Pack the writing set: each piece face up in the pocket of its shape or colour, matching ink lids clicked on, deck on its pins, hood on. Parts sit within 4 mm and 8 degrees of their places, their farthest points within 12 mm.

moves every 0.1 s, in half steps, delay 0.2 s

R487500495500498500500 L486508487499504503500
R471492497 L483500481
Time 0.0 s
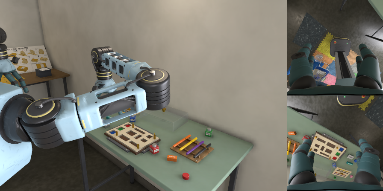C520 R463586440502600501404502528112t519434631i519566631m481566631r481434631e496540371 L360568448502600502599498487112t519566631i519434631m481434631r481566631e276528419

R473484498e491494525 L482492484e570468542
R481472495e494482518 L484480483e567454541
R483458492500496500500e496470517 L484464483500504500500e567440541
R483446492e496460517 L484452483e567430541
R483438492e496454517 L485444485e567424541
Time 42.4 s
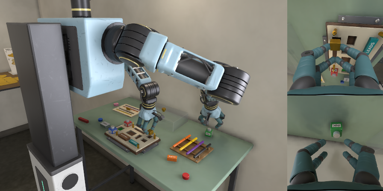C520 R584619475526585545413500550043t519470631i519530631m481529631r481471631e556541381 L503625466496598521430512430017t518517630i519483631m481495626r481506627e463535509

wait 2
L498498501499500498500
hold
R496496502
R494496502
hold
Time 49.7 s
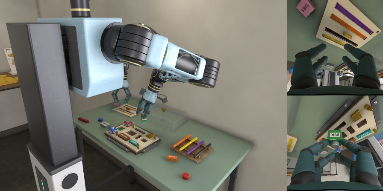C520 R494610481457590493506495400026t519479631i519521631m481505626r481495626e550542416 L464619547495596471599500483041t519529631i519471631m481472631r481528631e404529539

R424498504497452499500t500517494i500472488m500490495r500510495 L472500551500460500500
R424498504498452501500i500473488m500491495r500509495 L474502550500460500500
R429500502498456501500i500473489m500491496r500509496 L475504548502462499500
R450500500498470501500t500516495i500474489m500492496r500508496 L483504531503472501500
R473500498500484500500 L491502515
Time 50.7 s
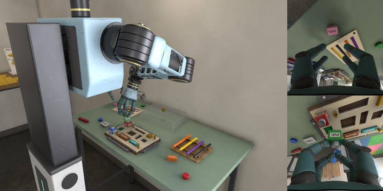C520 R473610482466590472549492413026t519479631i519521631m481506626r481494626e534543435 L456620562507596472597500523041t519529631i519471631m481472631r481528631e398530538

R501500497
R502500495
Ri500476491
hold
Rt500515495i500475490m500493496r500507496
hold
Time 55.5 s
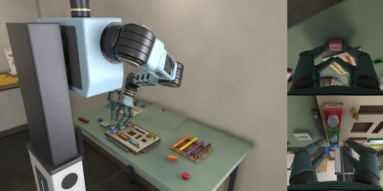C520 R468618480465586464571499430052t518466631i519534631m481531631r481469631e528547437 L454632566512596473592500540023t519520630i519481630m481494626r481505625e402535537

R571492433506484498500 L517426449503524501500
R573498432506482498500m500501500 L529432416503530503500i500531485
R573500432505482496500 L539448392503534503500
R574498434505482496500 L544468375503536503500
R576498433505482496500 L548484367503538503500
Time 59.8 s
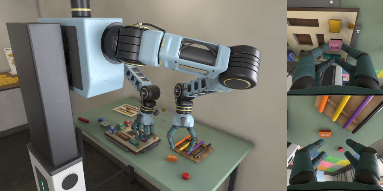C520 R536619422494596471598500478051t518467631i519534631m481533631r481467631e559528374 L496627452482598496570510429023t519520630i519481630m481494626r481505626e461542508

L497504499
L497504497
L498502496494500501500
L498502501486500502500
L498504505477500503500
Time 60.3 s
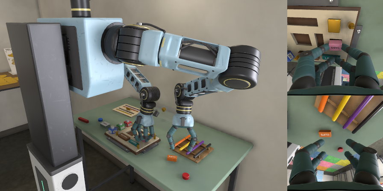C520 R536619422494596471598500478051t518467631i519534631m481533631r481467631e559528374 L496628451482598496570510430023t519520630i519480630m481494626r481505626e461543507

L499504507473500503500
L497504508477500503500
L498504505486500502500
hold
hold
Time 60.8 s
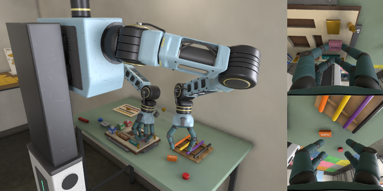C520 R536619422494596471598500478051t518467631i519534631m481533631r481467631e559528374 L496628452480596482570501429023t519520630i519481630m481494626r481505626e457545511

hold
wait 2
R493498499 Lt500489497i500518493m500509496r500491496
R487498499 L496502502t500499500i500502500m500501500r500499500
R481500497 Lt500502500i500498500m500498500r500502500
R477500497 L496500502t500504500i500496500m500496500r500504500
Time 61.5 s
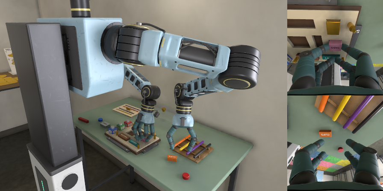C520 R536619422494596471598500478051t518467631i519534631m481533631r481467631e559528374 L496628452480596481570500429023t519520630i519480630m481494626r481505626e456545511

R472502497 L494482502498496501500t500504500i500496500
R470504495 L492462508498492501500
R470510495 L479446522498478501500t500501500i500499500m500492501r500508501
R474516496 L462444542500466500500m500489503r500512503
R479520496 L442456562498458501500t500500501i500499501m500488504r500513504
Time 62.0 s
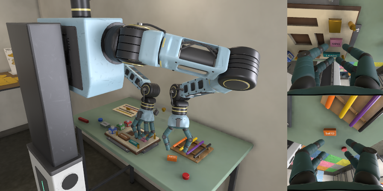C520 R531619421494596471598500479051t518467631i519534631m481533631r481467631e559529375 L496625453480596479572500431033t519525630i519476630m481490626r481509626e456544513

R484522498 L430472571498454501500m500491503r500510503
R489520500 L423486574498454501500m500494502
R494520501 L422494572498452501500r500504501
R497516499 L419498571498452501500m500498501
R497514499 L419500569498452501500t500501500
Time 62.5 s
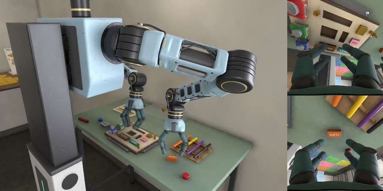C520 R528624420494595471598500478051t518467631i519534631m481533631r481467631e559531377 L483618466488596473590499456034t519525631i519475631m481476630r481523630e440538528

L418500568498454501500
L419500565498454501500
L418500563498454501500e375470512
Re502494506 L417500561498454501500
L418500559498454501500
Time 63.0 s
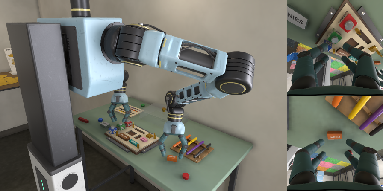C520 R528626420493596471598500478051t518467631i519534631m481533631r481467631e558532378 L467617481499595469600498490035t519526631i519475631m481475631r481525631e413535537

L416500558498454501500
L414500554498452501500
L413500552498452501500
L415500549499454503500
L414500548499454503500
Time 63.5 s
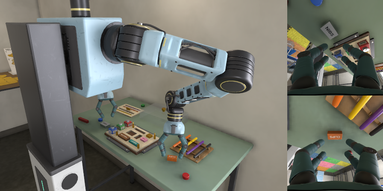C520 R528626420494596471598500478051t518467631i519534631m481533631r481467631e559532378 L449617493510595469597498525035t519526631i519475631m481475631r481525631e384528534

L413500546498454501500
L412500544498454501500
L410504545498454501500
R499500498 L411508542498454501500e434466430
L416520538498454501500e450474439
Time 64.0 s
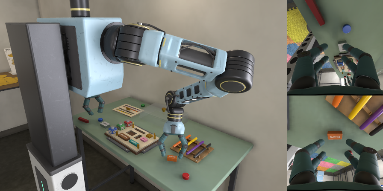C520 R528626420494596471598500478051t518467631i519534631m481533631r481467631e559532378 L431617504520594473582499557035t519526631i519475631m481475631r481525631e361519521

L426532531500456500500
L450542519500466500500
L471544508500476500500
L489532500
hold
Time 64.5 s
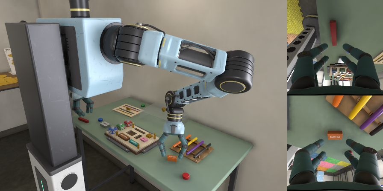C520 R528626420494596471598500478051t518467631i519534631m481533631r481467631e559532378 L416623511528594479561500579035t519526631i519475631m481475631r481525631e352514509

L499504498
hold
hold
hold
hold
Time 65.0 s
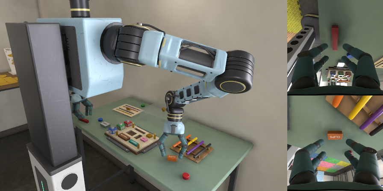C520 R528626420494596471598500478051t518467631i519534631m481533631r481467631e559532378 L415626511528594480558500581035t519526631i519475631m481475631r481525631e353515511

R501500497 L501498497
L503498497
hold
R501500497 L501500497
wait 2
R499500498
R499504498500502500500
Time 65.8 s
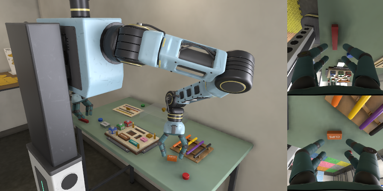C520 R528626420494596471598500478051t518467631i519534631m481533631r481467631e559532378 L416626511528594480558500581035t519526631i519475631m481475631r481525631e353515512

R497510499
R496518502
R498524501
R498524501
R499520498
R499512498
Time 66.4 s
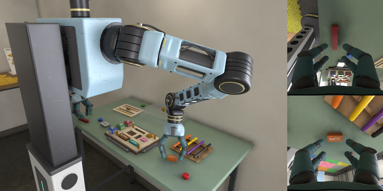C520 R528629421493595471597500478051t518467631i519534631m481533631r481467631e559533379 L416626511528594480558500581035t519526631i519475631m481475631r481525631e353515512

hold
hold
hold
R499500498t500506500i500494500m500494500r500506500
R499502498t500503500i500496500m500496500r500503500
Rt500510498i500485497m500485497r500514497
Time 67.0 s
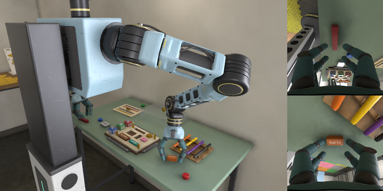C520 R528631421493595471597500478051t518467631i519534631m481533631r481467631e558534380 L416626511528594480558500581035t519526631i519475631m481475631r481525631e353515512

Rt500505500i500495500m500495500r500505500
Rt500505500i500496500m500495500r500504500
Rt500504499i500494499m500496499r500504500
Rt500512496i500480494m500483494r500516495
R499498498500502500500t500519493i500469487m500473488r500527489
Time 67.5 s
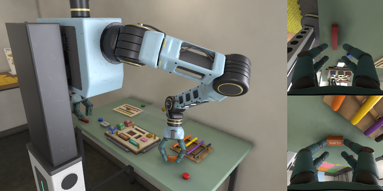C520 R528632421493595471597500478037t518474631i519527631m481524631r481476630e558535380 L416626511528594480558500581035t519526631i519475631m481475631r481525631e353515512

R499484498500508500500t500520493i500467486m500475489r500525489
R498468501501516497500t500522493i500465485m500483492r500517492
R495456504501528497500t500519494i500469488m500492497r500509497
R489452511500538496500t500516496i500474491m500496499r500505499
R482456519498546496500t500513497i500478493m500499501r500501500
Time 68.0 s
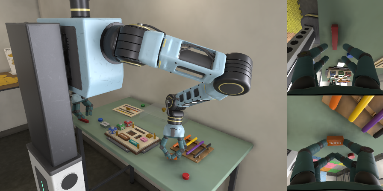C520 R527629421492596472596499472033t518476630i519525631m481505624r481494625e558534379 L416626511528594480558500581035t519526631i519475631m481475631r481525631e353515512

R477462527498550496500t500511498i500482495m500502502r500497501
R472472531498550496500t500508498i500486496m500506502r500494502
R469478535498550496500t500507499i500489498m500508503r500492503
R465484536498548496500t500505499i500491498m500509503r500492503
R466488538498548496500r500494502
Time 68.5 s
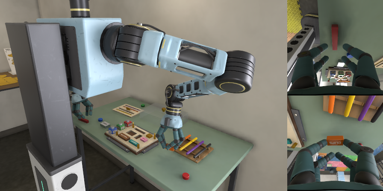C520 R523620426486596475581496441035t518475631i519526631m481509627r481490627e559532378 L416626511528594480558500581035t519526631i519475631m481475631r481525631e353515512

R466492538500548496500t500506499i500489498m500502501r500498501e501506528
R466494538500550496500t500509498i500484496m500496498r500504498
R464496539501550497500t500512497i500480495m500491497r500508497
R464498539501550497500i500481494
R464500539501548497500t500511497i500483495m500497499r500503499
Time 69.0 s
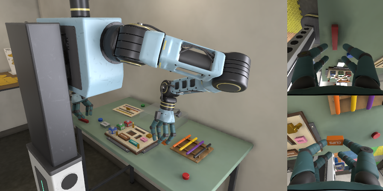C520 R516618435481596480555493417035t518475631i519526631m481514629r481486629e559533383 L416626511528594480558500581035t519526631i519475631m481475631r481525631e353515512

R466500538498548496500t500509498i500487496m500503501r500497501
R466500538498550496500t500507498i500489497m500507502r500494502
R466500538500550496500t500505499i500491498m500508502r500492502
R464500539500550496500i500492498m500507502r500493502
R464498539500548496500t500507499i500489498m500501501r500498501
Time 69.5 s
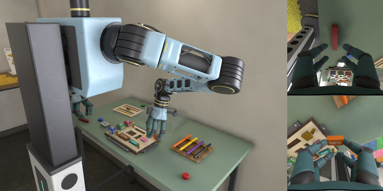C520 R508618444477597487521492403035t518475631i519526631m481512628r481487628e558537389 L416626511528594480558500581035t519526631i519475631m481475631r481525631e353515512

R464498539500548496500t500511497i500483495m500494498r500506498
R466498538500550496500t500516495i500475491m500485494r500515494
R466500538500550496500e490516533
R464500539501550497500t501512497i500479493m500495498r500505498
R464500539501548497500t501509498i500484495m500504502r500496502
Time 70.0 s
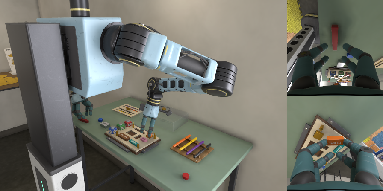C520 R501618453478597495485491402034t518475631i519526631m481507626r481491626e556541395 L415627511528594480558500581035t519526631i519475631m481475631r481525631e353515512

R464500537501550497500t500507499i500487497m500507503r500493503
R465504536498550496500t500505499i500490497m500509503r500491503
R465508536498550496500t500505499i500492498m500508503r500492503
R469516535500548496500t500504499i500493498m500507502r500493502
R472524531500546496500t500506499i500489498m500501501r500499501
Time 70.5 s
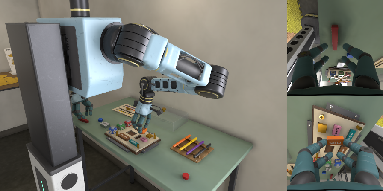C520 R493619461480598502450491414035t519474631i519526631m481513628r481486628e553546402 L415627511528594480558500581035t519526631i519475631m481475631r481525631e353515512

R482536519501536497500t500509498i500484496m500495498r500505498
R490540507501524497500t500514496i500478493m500488495r500512495
R496530500t500513497i500480494m500490496r500510496
R498516496t500511497i500483495m500496499r500504499
Rt500509498i500486496m500504502r500496502
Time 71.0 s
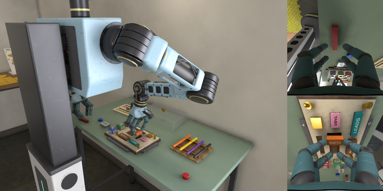C520 R489625467483598507428493431034t519475631i519525631m481509627r481489627e548552407 L415627511528594480558500581035t519526631i519475631m481475631r481525631e353515512

Rt500507499i500489497m500508503r500492503
Rt500505499i500491498m500508503r500492503
Rt500504499i500493498m500508502r500492502 Lt500495500i500504500m500504500r500496500
R502502499501500502500 L499506498t500494499i500509498m500509498r500492499
R502504499502500504500t500506499i500491498m500502500r500499500 L498512496t500496500i500503500m500503500r500497500
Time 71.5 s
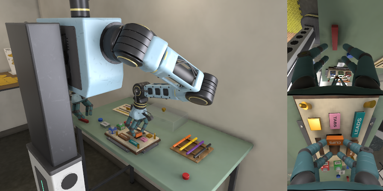C520 R489626467484598507428493431035t519474631i519526631m481514629r481485629e547553407 L415627511528594480558500581035t519526631i519475631m481475631r481525631e353515512

R502506499t500509498i500486496m500495498r500505498 L498522496t500493498i500511497m500511497r500490497e516508523
R502506499t500514496i500478493m500486495r500514495 L498524496t500500501i500499501m500499501r500501501e520508526
R501506502t500518494i501472489m500482492r500518492 L501522497
R501504502503498501500t500516495i501475491m500488495r500512495 L501514497t500503501
R500502500510498502500t500512497i501480494m500499500r500500501 L501508497
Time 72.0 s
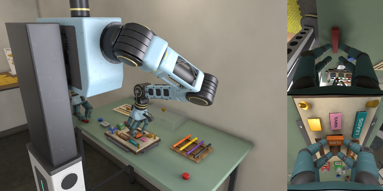C520 R489628467482598508428492431034t519475631i519525631m481507626r481492626e547553407 L415631511528594480558500581022t519520631i519482631m481482631r481519630e356516515

R502502495517500504500t500509498i501484495m500505502r500495502 L499502498
R501502491524500505500t500506499i501487497m500508503r500492503 Li500499500m500499500
R502504490525500507500t500505499i501490498m500509503r500491503
Rt500504500i501491499m500508503r500492503
R499500494510500502500i501490498r500496501
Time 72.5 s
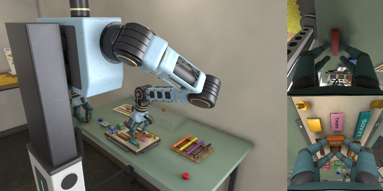C520 R489628467480597517428497430035t519475631i519526631m481511627r481488628e548554403 L415632511528594480558500581025t519521631i519479631m481479631r481521631e357517516

Rt500508498i501485496m500498499r500502499
Ri501486496m500496499r500504499
Ri501487496m500497499r500503499
Rt500506499i501490498m500499500r500501500 Lt500494500i500506500m500505500r500495500
Rt500502499i500497499m500501500r500499500 Lt500489500i500510500
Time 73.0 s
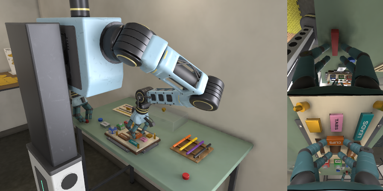C520 R489628466478595522428500430035t519475631i519526631m481513629r481486629e549554398 L415632511528594480558500581026t519521631i519479631m481479631r481521631e357517516

Rt500499500i500501500m500503500r500497500 Lt500495500i500505500m500505500r500494500
Rt500497500i500503500m500505500r500495500 Lt500495500i500506500m500505500r500494500
Rt500495500i500505500m500507501r500493501 Lt500499500i500501500m500505500r500495500
Rt500494500i500507500m500512502r500489502 Lt500498499i500503499m500502499r500498499
Ri500507500m500512502r500489502 Lt500491496i500514494m500512495r500489495
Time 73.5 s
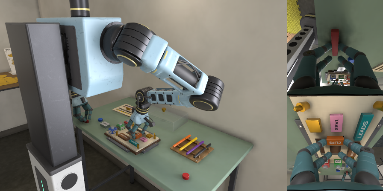C520 R489628466478595522428500430039t519472631i519528631m481516629r481483629e549554398 L415632511528594480558500581012t519514632i519485632m481485631r481514631e357517516

Rt500498500 Lt500483492i500526487m500522488r500478488
Rt500501500i500504500m500506501r500495501 Lt500479489i500532481m500527484r500473484
Rt500502500 Lm500521487r500479487
Rr500498500 Lt500480490r500479487
R502498499i500500501 L502484499
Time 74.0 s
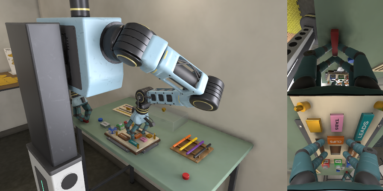C520 R489628466478595522428500430050t519468631i519534631m481529631r481471631e549554398 L415632511528594480558500581008t519512630i519487631m481495628r481505628e357517516

R501496497i500498500r500499500 L507466501i500532481
R501478497t500502500i500496500m500497500r500503500 L524442501503502501500
R505460496t500501500i500496500m500501500r500499500e515478500 L548428499504504498500
R525444483499496498500m500501500r500499500 L579432491506506498500
R551442465497492497500 L604446484506506498500
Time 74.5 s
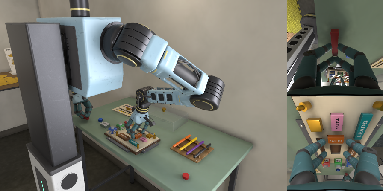C520 R489625466479595523429501430046t519470631i519532631m481529631r481471631e550553398 L419624511528594481559499581008t519511630i519487631m481495628r481505628e354514513

R575454442496488495500 L623466472506508498500
R590472425496488495500 L629480467506508498500
R595488412496488495500 L631490460505508496500
R594496404496488495500 L628496454505506496500
R590500399495486493500 L625498447505506496500
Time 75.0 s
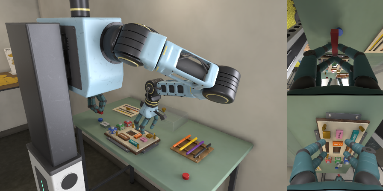C520 R502617457480596520433501426045t519470631i519531631m481530631r481470631e555544388 L441617507528594482563496578008t519511630i519487631m481495628r481505628e361519521

R583500393493486494500 L621498442505506496500
R575500390493486494500 L619498437505508496500e634550543
R569500386493486494500 L616498431505508496500e637548531
R561500383495486493500 L611498424506508498500e642546518
R555502379495486493500 L610498421506506498500e640548501
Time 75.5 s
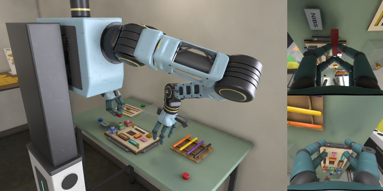C520 R521617435482597514441501420045t519470631i519531631m481530631r481470631e555532364 L467617496529594484567492574008t519511630i519487631m481495628r481505628e386531534

R548506378495488493500 L606500418505506496500e636546488
R541514381495488493500 L599504417505506496500e629542476
R529530394493490494500 L581522429505506496500e606542468
R519544416494490496500 L557540445503506497500e577540467
R508550447496492495500 L530552468
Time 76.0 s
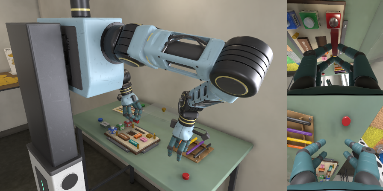C520 R532618410485598510449501414045t519470631i519531631m481530631r481470631e545520343 L491617479529595486570488570008t519511630i519487631m481495628r481505628e416541535

R499546472 L510550487
R495530489 L499534498
L496518500
hold
hold
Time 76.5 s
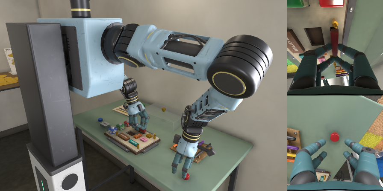C520 R534627400487599508452500412045t519470631i519531631m481530631r481470631e543520341 L497626474530594486572487568008t519511630i519487631m481495628r481505628e427548530

hold
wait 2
R496498502 L496498502
R494498502 L494498502
hold
R496498502
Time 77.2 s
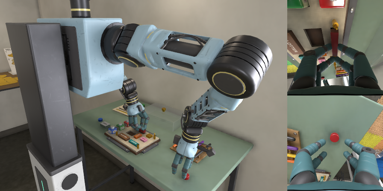C520 R534627400487599507452500412045t519470631i519531631m481530631r481470631e543520341 L496627474530594487572487568008t519511630i519487631m481495628r481505628e426548529

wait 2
L498502501499502498500
L498504501
L498506501
L497506499
L498504496498502501500
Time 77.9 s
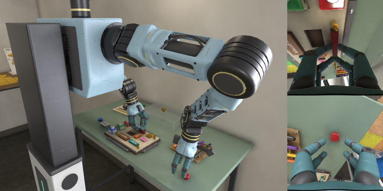C520 R534627401487599507452500412045t519470631i519531631m481530631r481470631e543520341 L496627474531594486572487568008t519511630i519487631m481495628r481505628e426548530

L498504494
L499504498493500503500
L500506500487500505500
L501506506482500510500
L501506506481500510500
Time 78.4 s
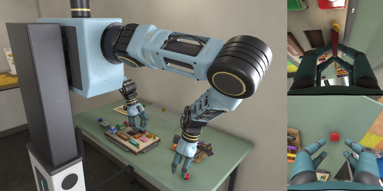C520 R534627401487599507452500412045t519470631i519531631m481530631r481470631e543520341 L496628474530594484573488567008t519512630i519487631m481495628r481505628e426548529

L501506506486500508500
hold
hold
hold
hold
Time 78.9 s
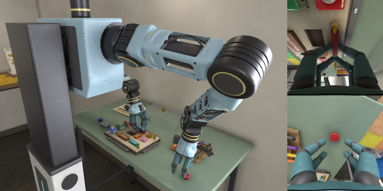C520 R534627400487599507452500412045t519470631i519531631m481530631r481470631e543520341 L497628474524594474573500568008t519512630i519487631m481495628r481505628e426547530

Lt500490496i500517492m500511494r500489494
L498502501t500501500i500501500m500499500r500499500
Lt500502500i500498500m500498500r500502500
L496500502t500504500i500496500m500496500r500504500
L497482503t500510500i500489500m500489501r500512501
L493462509500498500500t500519500i500480500m500481502r500520502e491476515
L472444527t500515500i500485500m500482502r500519502e468460527
